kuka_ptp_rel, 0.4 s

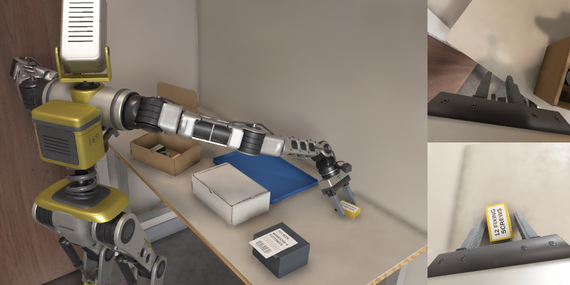R joints 50 68 -67 32 55 -63 88, 301 -800 18, -22 -57 -79, -93 37 0, 65. L joints 92 55 -114 134 51 -68 79, 379 178 75, 39 -5 -92, -17 -99 -2, 31. Torso joints 403. Base. Camera -962 -825 865, 82 33 -46, 38 -93 1

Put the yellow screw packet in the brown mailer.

R: PTP_REL {A1 0.06, A2 -0.12, A3 -0.11, A4 -0.07, A5 -0.31, A6 -0.10, A7 0.10}
R: GRIP(56.7)
